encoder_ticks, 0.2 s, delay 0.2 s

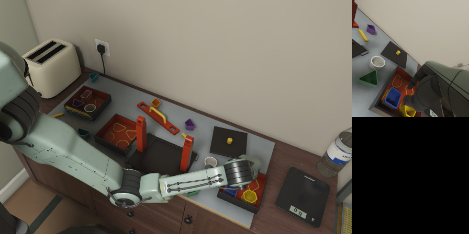R joints 66 32 85 30 -89 -56, 446 -546 901, 4 -15 -99, 99 -10 5, 9, tips 19 36 149, 21 76 150, 8 52 89, -13 48 80. Torso joints 611. Base. Camera -177 -501 1798, 64 25 -72, 42 -90 7
2797,2413,3019,2391,1040,1413,9,19,36,149,21,76,150,8,52,89,-13,48,80,611,0,0,2048

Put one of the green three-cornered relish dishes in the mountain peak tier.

2826,2309,3137,2548,965,1418,9,19,36,149,20,76,149,8,52,90,-13,48,80,611,0,0,2048
